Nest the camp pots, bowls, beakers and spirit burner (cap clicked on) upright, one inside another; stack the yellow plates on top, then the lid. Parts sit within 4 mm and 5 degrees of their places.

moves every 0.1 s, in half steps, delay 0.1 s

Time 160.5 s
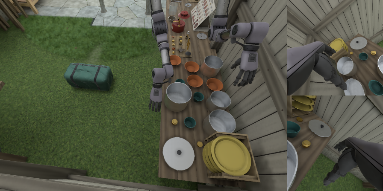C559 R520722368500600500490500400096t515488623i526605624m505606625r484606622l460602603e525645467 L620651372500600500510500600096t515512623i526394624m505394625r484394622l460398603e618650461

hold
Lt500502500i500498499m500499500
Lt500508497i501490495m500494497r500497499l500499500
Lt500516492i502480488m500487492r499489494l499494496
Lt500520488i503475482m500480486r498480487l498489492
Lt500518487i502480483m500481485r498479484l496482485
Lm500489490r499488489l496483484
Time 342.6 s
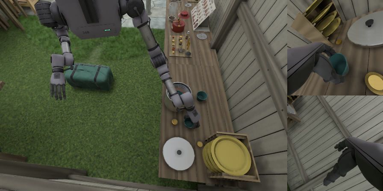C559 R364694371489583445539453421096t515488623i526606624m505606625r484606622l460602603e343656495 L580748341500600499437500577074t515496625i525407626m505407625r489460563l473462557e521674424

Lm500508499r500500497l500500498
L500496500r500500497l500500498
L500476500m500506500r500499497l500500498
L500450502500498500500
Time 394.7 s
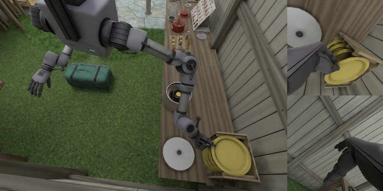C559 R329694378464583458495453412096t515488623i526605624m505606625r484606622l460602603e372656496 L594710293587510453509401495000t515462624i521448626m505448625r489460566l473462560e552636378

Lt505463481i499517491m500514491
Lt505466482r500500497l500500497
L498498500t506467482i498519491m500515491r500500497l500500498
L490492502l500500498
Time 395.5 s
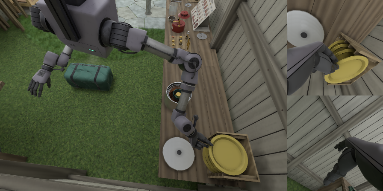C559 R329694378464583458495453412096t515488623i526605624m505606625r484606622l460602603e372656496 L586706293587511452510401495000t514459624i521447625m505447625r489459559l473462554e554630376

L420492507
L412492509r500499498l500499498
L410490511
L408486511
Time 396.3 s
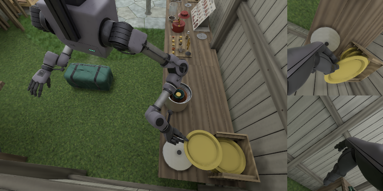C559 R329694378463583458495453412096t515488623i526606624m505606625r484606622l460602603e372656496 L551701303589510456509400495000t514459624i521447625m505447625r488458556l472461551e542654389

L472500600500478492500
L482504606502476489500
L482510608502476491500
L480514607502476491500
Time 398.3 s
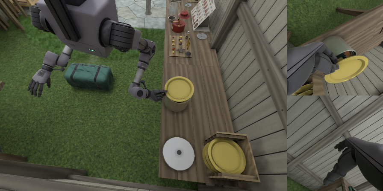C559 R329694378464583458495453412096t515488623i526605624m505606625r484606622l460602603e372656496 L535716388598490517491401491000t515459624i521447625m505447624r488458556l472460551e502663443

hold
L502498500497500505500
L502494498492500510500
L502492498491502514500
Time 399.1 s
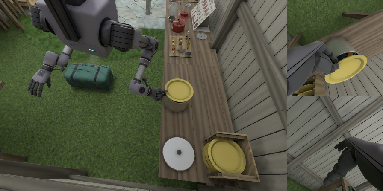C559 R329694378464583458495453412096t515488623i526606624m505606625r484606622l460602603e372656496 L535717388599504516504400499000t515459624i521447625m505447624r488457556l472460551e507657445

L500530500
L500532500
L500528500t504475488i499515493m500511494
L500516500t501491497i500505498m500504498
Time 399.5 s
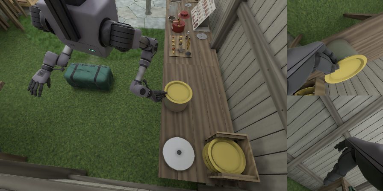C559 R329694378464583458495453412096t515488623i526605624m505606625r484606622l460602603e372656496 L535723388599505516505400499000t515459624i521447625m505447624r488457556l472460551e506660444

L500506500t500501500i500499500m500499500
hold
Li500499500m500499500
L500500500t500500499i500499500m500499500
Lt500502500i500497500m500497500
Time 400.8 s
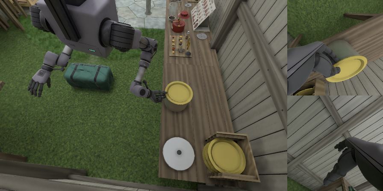C559 R329694378464583458495453412096t515488623i526606624m505606625r484606622l460602603e372656496 L535724388599505516505400499016t515469624i522437625m505438625r489460566l473462559e505660444

L479500496
L481500498
L489500498
hold
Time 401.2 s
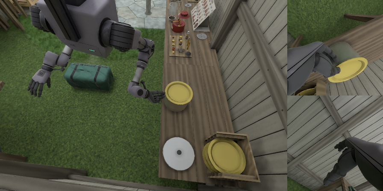C559 R329694378464583458495453412096t515488623i526605624m505606625r484606622l460602603e372656496 L531724387599505516505400500016t515469624i522437625m505437626r489460566l473463559e500662444

hold
hold
L487482499
L479464490t500501501i500499500m500499500
L499462465500504500500
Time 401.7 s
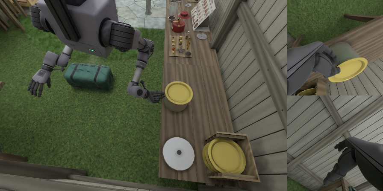C559 R329694378464583458495453412096t515488623i526606624m505606625r484606622l460602603e372656496 L529722387599505516505400499016t515469624i522437625m505437626r489460566l473463559e498662445

L529470436500510502500t500501500
L550484418500514502500
L554496409498516500500
L554504407498516500500
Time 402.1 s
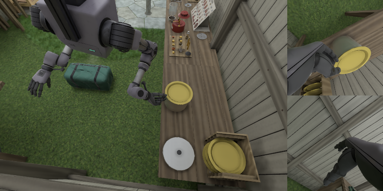C559 R329694378464583458495453412096t515488623i526606624m505606625r484606622l460602603e372656496 L535717373599506509506400499018t515470624i522436625m505436626r489460566l473463559e512664434

L555506404498516502500
L556506406500516502500
L556506408500516502500
L554506409498516502500
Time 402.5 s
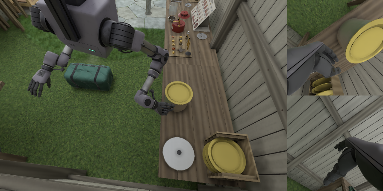C559 R329694378464583458495453412096t515488623i526605624m505606625r484606622l460602603e372656496 L547718353600507497507400499019t515470624i522436625m505436626r489460566l473463559e528662417

L554504409498516502500
L556504406500516502500
L556506406501516504500
L554506409499516504500
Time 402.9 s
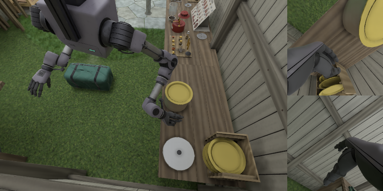C559 R329694378464583458495453412096t515488623i526605624m505606625r484606622l460602603e372656496 L559719332599508486508400498019t515470624i522436625m505436626r489460566l473463559e537659402

L556506408498516502500
L556506406500518502500
L556506406500518502500
L553504411498516502500
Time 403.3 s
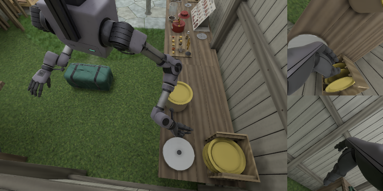C559 R329694378464583458495453412096t515488623i526605624m505606625r484606622l460602603e372656496 L571720312596509475509400497019t515470624i522436625m505436626r489460566l473463559e539658390

L550506416498516502500
L536504437500512502500
L524504458500508502500
L511504477500506502500
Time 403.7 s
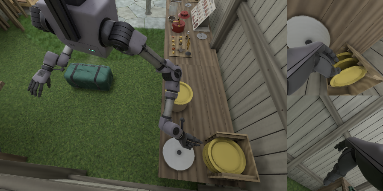C559 R329694378464583458495453412096t515488623i526606624m505606625r484606622l460602603e372656496 L580721296594510466510401496019t515470624i522436625m505436626r489460566l473463559e536660381

L506502491
hold
hold
hold
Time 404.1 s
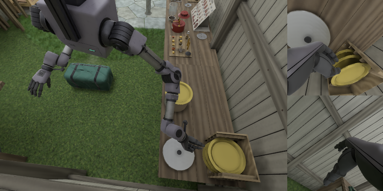C559 R329694378464583458495453412096t515488623i526606624m505606625r484606622l460602603e372656496 L582721294593511465510401496019t515470624i522436625m505436626r489460566l473463559e536660380

L514498491
L529498484500502498500
L537498480
L535500484
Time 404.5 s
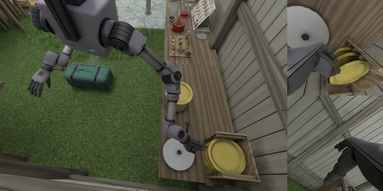C559 R329694378464583458495453412096t515488623i526606624m505606625r484606622l460602603e372656496 L587721291593510464509401496019t515470624i522436625m505436626r489460566l473463559e536660377

L532500487
L528500488
L517500492
hold
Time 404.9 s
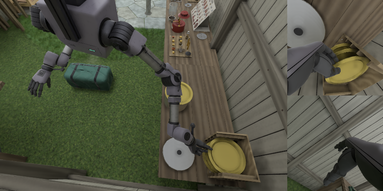C559 R329694378464583458495453412096t515488623i526605624m505606625r484606622l460602603e372656496 L592721289593510464510401496019t515470624i522436625m505436626r489460566l473463559e535660374

hold
Lt500498500i500502500m500503500
Lt500495500i500505500m500506500
Li500505500
Lt500495500i499506500m500506500
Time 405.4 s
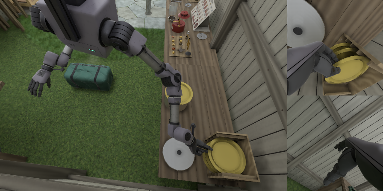C559 R329694378464583458495453412096t515488623i526605624m505606625r484606622l460602603e372656496 L592721289593510464510401496012t515467624i522440626m505440626r489460566l473463559e536659374

Lt500496500i499506500m500506500
Lt500496500i499506500m500506500
Lt500496500i499506499m500505499
Lt500499500i500503500m500502499
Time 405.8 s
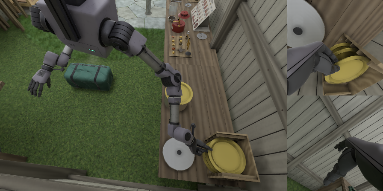C559 R329694378464583458495453412096t515488623i526605624m505606625r484606622l460602603e372656496 L592721289593510464510401496001t515463625i521446626m505447626r489460566l473463559e536659374

Lt502486495i499507497m500507496r500500499l500500499
Lt504473488i499513494m500513493r500500497l500500497
Lt505465481i499518491m500517489
Lr500500497l500500497
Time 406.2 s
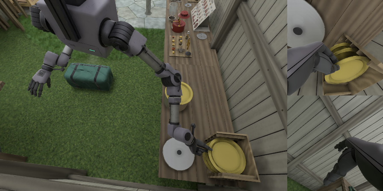C559 R329694378464583458495453412096t515488623i526605624m505606625r484606622l460602603e372656496 L592721289593510464510401496000t515461624i521448625m505448626r489460564l473463557e536659374

L498498500m500519489r500500497l500500498
L492490502i499518491l500500498
L482484502r500500497l500500498
L470482502
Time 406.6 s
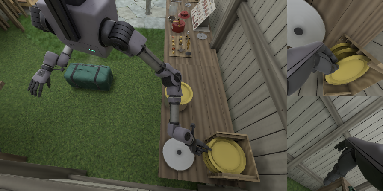C559 R329694378464583458495453412096t515488623i526606624m505606625r484606622l460602603e372656496 L591720289593510464510401496000t514460624i521448625m505448626r489460560l473463555e537658375

L456486505r500499497l500499498
L438492507
L424494508
L416494508r500499499l500499499
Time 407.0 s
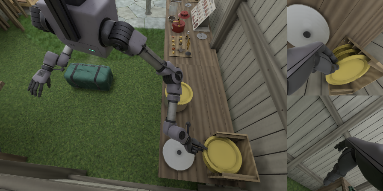C559 R329694378464583458495453412096t515488623i526606624m505606625r484606622l460602603e372656496 L580717290593511464510401496000t514460624i521448625m505448626r488459557l473462552e536660378

L416494510
L414488510
L414484510r500499499l500499499
L416476520500498498500
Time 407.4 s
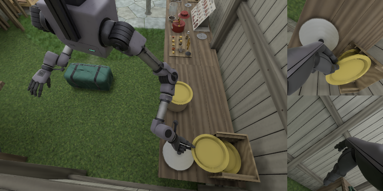C559 R329694378463583458495453412096t515488623i526605624m505606625r484606622l460602603e372656496 L562715293593511464510401496000t514460624i521448625m505448626r488458556l472461552e529667382

L426472536500494498500
L448470562501488496500
L469470584503484493500
L480472598503484493500
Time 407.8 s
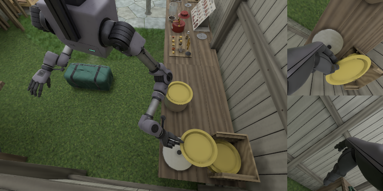C559 R329694378463583458495453412096t515488623i526605624m505606625r484606622l460602603e372656496 L548710302594510469509400496000t514460624i521448625m505448626r488457556l472460551e527669389

L483474602501482494500
L485480601501482494500
L483488602503482493500
L483496604503482495500
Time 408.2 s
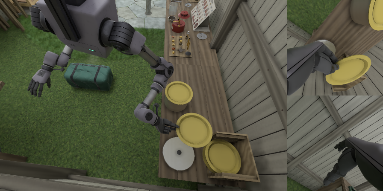C559 R329694378464583458495453412096t515488623i526605624m505606625r484606622l460602603e372656496 L544704324598506480506400496000t514460624i521448625m505448626r488457556l472460551e528667403

L483504604503482495500
L484508599503482493500
L481514602503482493500
L481516602503482493500
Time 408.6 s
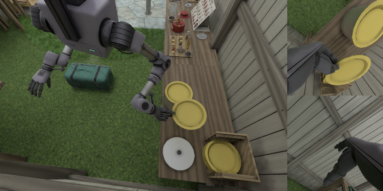C559 R329694378464583458495453412096t515488623i526605624m505606625r484606622l460602603e372656496 L540705346600504492503400495000t514460624i521448625m505448626r488457556l472460551e522667418

L481518602503482493500
L482518600501482494500
L483518602503482495500
L482518598503482495500
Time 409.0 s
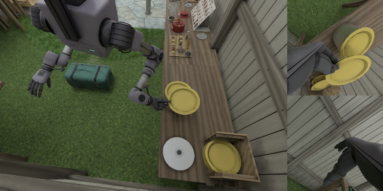C559 R329694378464583458495453412096t515488623i526606624m505606625r484606622l460602603e372656496 L536709368600500505500400494000t514460624i521448625m505448626r488457556l472460551e511665434

L485516591503484495500
L486512570501488496500
L492508547501492496500
L497504523
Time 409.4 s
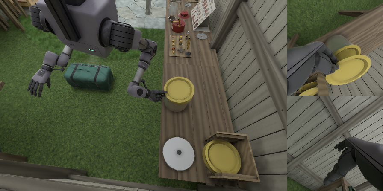C559 R329694378464583458495453412096t515488623i526605624m505606625r484606622l460602603e372656496 L533712385599497515498400492000t514460624i521448625m505448626r488457556l472460551e503661444

L498502511500498500500
hold
hold
hold
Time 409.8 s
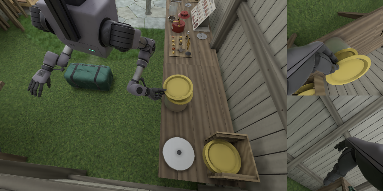C559 R329694378464583458495453412096t515488623i526605624m505606625r484606622l460602603e372656496 L533712388599497517498400492000t514460624i521448625m505448626r488457556l472460551e502660445

L502498498499500504500
L501496496496500511500
L501494496493500516500
L501494496493498516500
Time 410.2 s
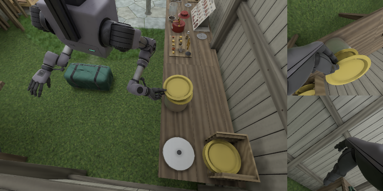C559 R329694378464583458495453412096t515488623i526605624m505606625r484606622l460602603e372656496 L533712387599502516503400494000t514460624i521448625m505448626r488457556l472460551e505658446

L501494496493498516500
L501494494493500516500
L501500496493500516500
L501510496495500513500
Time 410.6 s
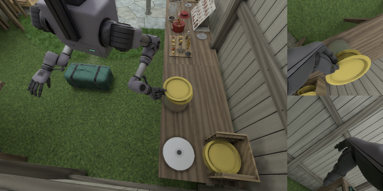C559 R329694378464583458495453412096t515488623i526605624m505606625r484606622l460602603e372656496 L533711386597515517516401499000t514460624i521448625m505448626r488457556l472460551e513654446

L500528498
L500542500498500502500
L498542500t507467483m500519488
L500532500t505475488i499514493m500515491
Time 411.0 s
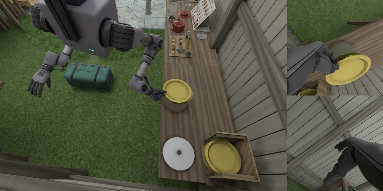C559 R329694378464583458495453412096t515488623i526606624m505606625r484606622l460602603e372656496 L533718386597520516520402501000t514460624i521448625m505448626r488457556l472460551e512655445

L500516500t501491497i500505498m500505497
L500506500t499500500i500499500m500499500
Lt499500500
Lt500500499i500499500m500499500
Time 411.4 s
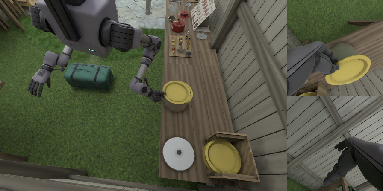C559 R329694378464583458495453412096t515488623i526605624m505606625r484606622l460602603e372656496 L533721386597520516520402501000t515462624i521447625m505447626r488457556l472460551e511656444

Lt500500499m500499500
Lt500502500i500497500m500497500
Lt500506500i501493500m500492500r500501503l500501502
Lt501509500i501492500m500492500r500502506l501502505
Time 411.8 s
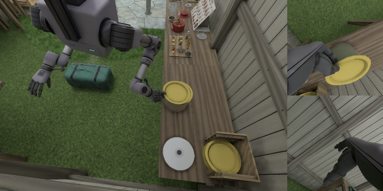C559 R329694378464583458495453412096t515488623i526605624m505606625r484606622l460602603e372656496 L533721386597520516520402501007t514465624i521443625m505443626r488457556l472460551e511656444

Lt501505500r500503507l501502506
Lt500501500r500502506l500501505
Lr500501504l500500504
L496500501m500500499r500500503
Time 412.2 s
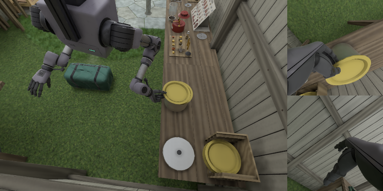C559 R329694378464583458495453412096t515488623i526605624m505606625r484606622l460602603e372656496 L533721386597520516520402501017t515469624i522438625m505437626r489460564l473462558e511656444

L481500498
L466504495
L465514499
L477522505
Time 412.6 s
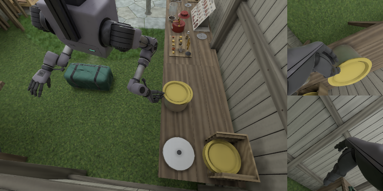C559 R329694378463583458495453412096t515488623i526605624m505606625r484606622l460602603e372656496 L527722385597520516520402501016t515469624i522438625m505438625r489460566l473462559e503660446

L497518507
L514512507
L526506505
L526508505
